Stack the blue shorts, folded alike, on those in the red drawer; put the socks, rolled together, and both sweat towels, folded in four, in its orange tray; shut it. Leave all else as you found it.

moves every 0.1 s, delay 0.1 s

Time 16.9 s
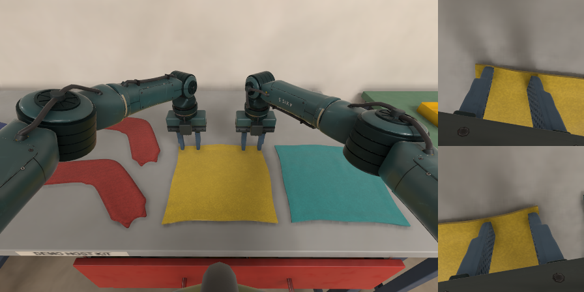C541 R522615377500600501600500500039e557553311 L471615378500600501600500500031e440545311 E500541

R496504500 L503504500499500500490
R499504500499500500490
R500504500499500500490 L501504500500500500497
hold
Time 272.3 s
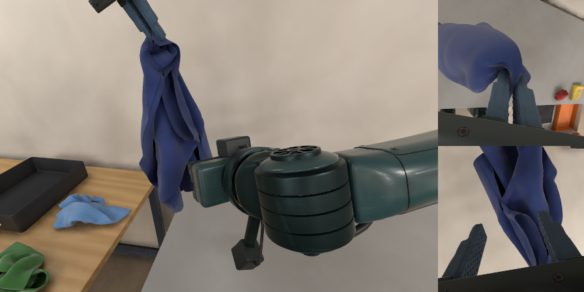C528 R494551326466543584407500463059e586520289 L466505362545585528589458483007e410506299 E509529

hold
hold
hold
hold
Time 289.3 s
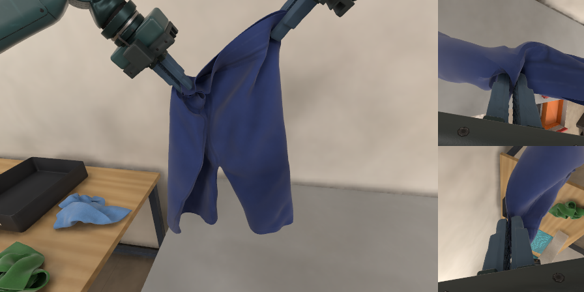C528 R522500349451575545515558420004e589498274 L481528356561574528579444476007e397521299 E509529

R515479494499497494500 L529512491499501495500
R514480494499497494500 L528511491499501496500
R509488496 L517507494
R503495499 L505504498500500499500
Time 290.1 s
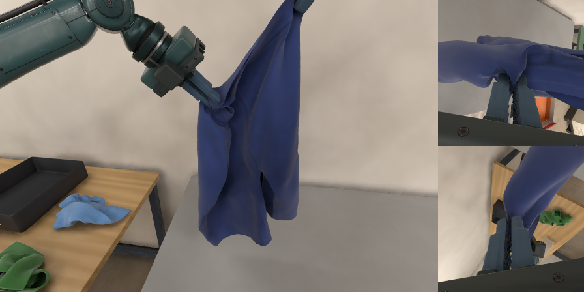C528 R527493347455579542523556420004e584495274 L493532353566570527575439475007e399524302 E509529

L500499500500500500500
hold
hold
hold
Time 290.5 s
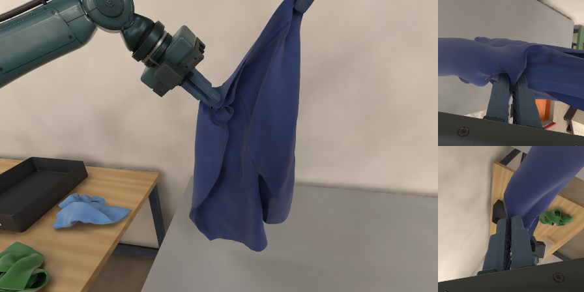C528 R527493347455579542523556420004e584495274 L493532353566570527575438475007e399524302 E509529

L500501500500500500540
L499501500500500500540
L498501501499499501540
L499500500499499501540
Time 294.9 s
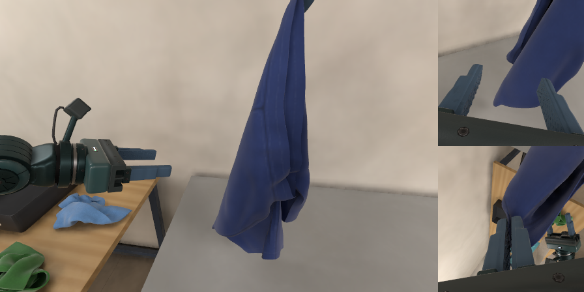C528 R527493347455579542523556420004e584495274 L467558337575535557561499420064e366546261 E509529

hold
hold
hold
hold
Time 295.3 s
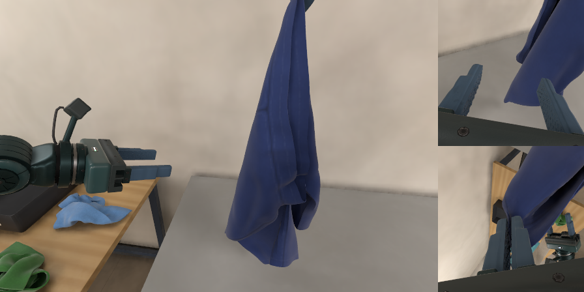C528 R527493347455579542523556420004e584495274 L467558337575535557561499420064e366546261 E509529

hold
hold
hold
hold
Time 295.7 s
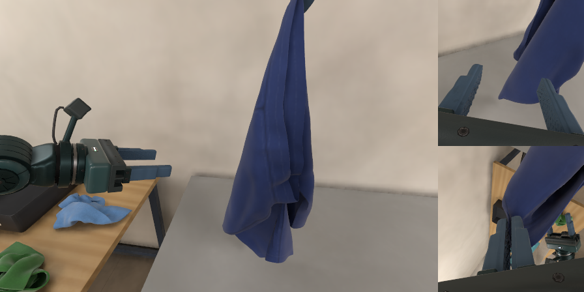C528 R527493347455579542523556420004e584495274 L467558337575535557561499420064e366546261 E509529

hold
hold
hold
hold
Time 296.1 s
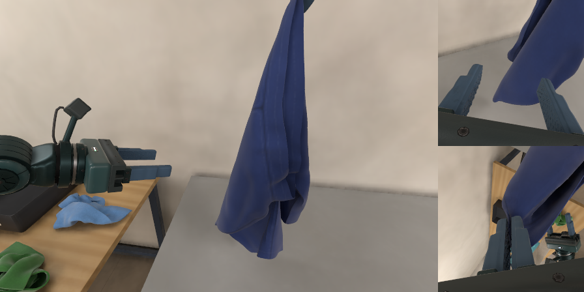C528 R527493347455579542523556420004e584495274 L467558337575535557561499420064e366546261 E509529

hold
hold
hold
hold
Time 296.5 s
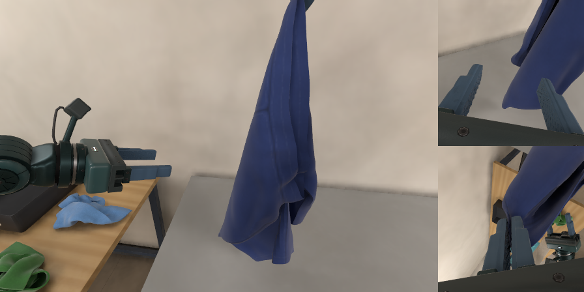C528 R527493347455579542523556420004e584495274 L467558337575535557561499420064e366546261 E509529

hold
hold
hold
hold
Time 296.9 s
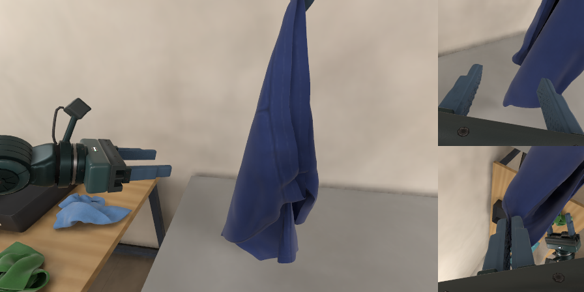C528 R527493347455579542523556420004e584495274 L467558337575535557561499420064e366546261 E509529

hold
hold
hold
hold
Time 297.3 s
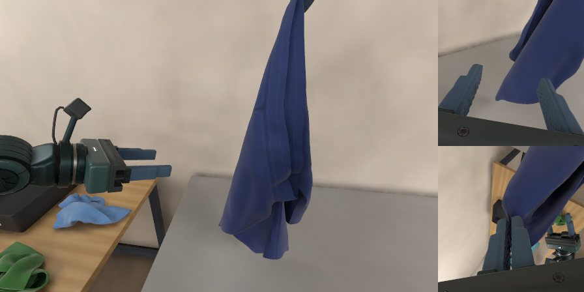C528 R527493347455579542523556420004e584495274 L467558337575535557561499420064e366546261 E509529

hold
hold
hold
hold
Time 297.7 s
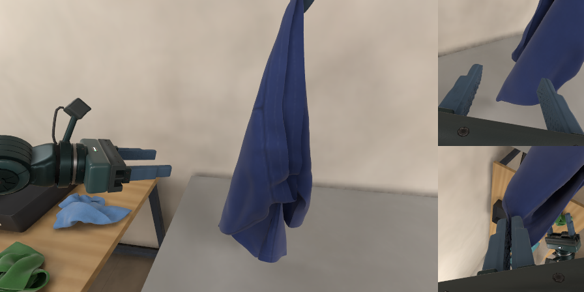C528 R527493347455579542523556420004e584495274 L467558337575535557561499420064e366546261 E509529

hold
hold
hold
hold
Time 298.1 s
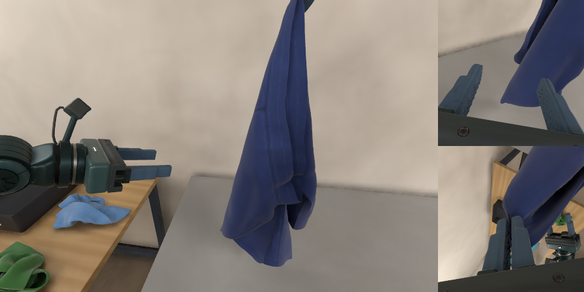C528 R527493347455579542523556420004e584495274 L467558337575535557561499420064e366546261 E509529

hold
hold
hold
hold
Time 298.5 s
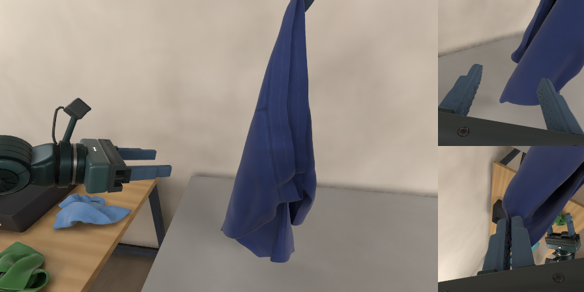C528 R527493347455579542523556420004e584495274 L467558337575535557561499420064e366546261 E509529

hold
hold
hold
hold
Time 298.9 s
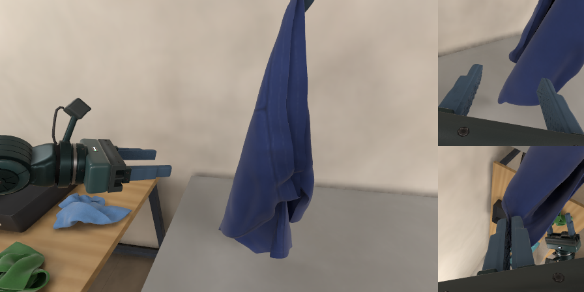C528 R527493347455579542523556420004e584495274 L467558337575535557561499420064e366546261 E509529

hold
hold
hold
hold
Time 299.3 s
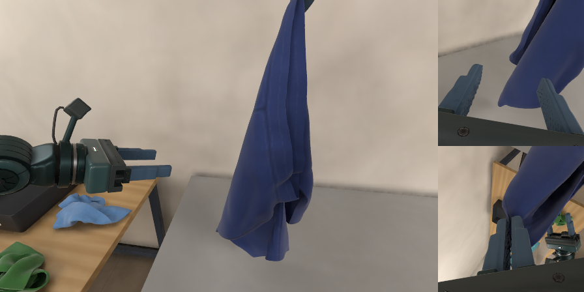C528 R527493347455579542523556420004e584495274 L467558337575535557561499420064e366546261 E509529

hold
hold
hold
hold
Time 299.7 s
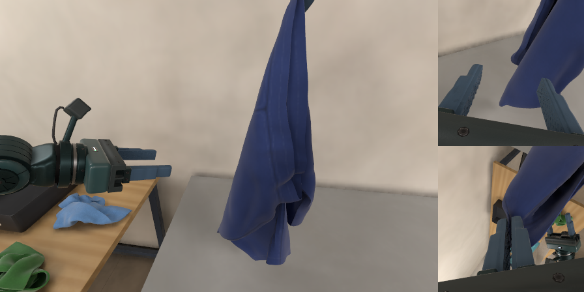C528 R527493347455579542523556420004e584495274 L467558337575535557561499420064e366546261 E509529

hold
hold
hold
hold
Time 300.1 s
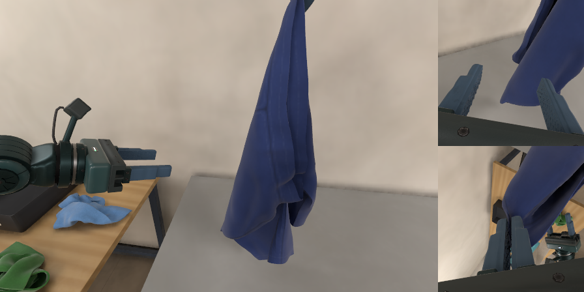C528 R527493347455579542523556420004e584495274 L467558337575535557561499420064e366546261 E509529

hold
hold
hold
hold
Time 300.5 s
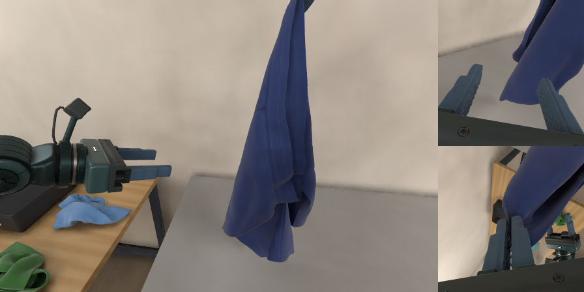C528 R527493347455579542523556420004e584495274 L467558337575535557561499420064e366546261 E509529

hold
hold
hold
hold
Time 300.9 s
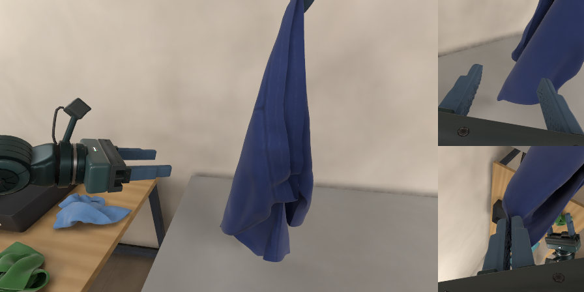C528 R527493347455579542523556420004e584495274 L467558337575535557561499420064e366546261 E509529

hold
hold
hold
hold
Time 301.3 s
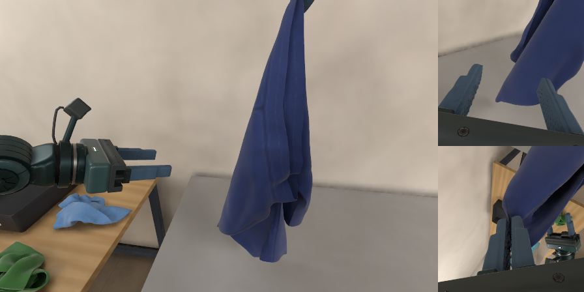C528 R527493347455579542523556420004e584495274 L467558337575535557561499420064e366546261 E509529

hold
hold
hold
hold
